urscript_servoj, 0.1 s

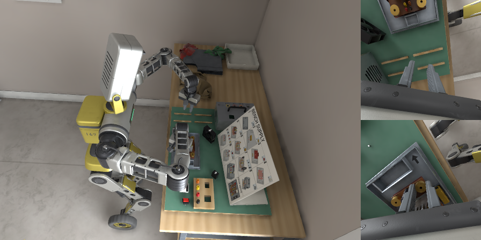R joints 94 22 -103 113 -91 78 24, 347 -34 873, 0 0 -100, -92 39 0, 22. L joints 94 55 -86 117 96 -96 -55, 385 210 964, -1 0 -100, -88 47 0, 28. Torso joints 374. Base. Camera 310 -742 1988, 2 64 -76, 100 3 5
servoj([1.6434, 0.3826, -1.8061, 1.9797, -1.5915, 1.3531, 0.4238]) # right
rq_move(203) # right
servoj([1.6390, 0.9615, -1.4957, 2.0472, 1.6711, -1.6716, -0.9656]) # left
rq_move(190) # left
set_torso([0.374])
set_base([0.000, 0.000, 0.0000])

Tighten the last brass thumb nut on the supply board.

servoj([1.6517, 0.3810, -1.8145, 1.9795, -1.5861, 1.3450, 0.9468]) # right
rq_move(216) # right
set_base([0.000, 0.000, 0.0001])
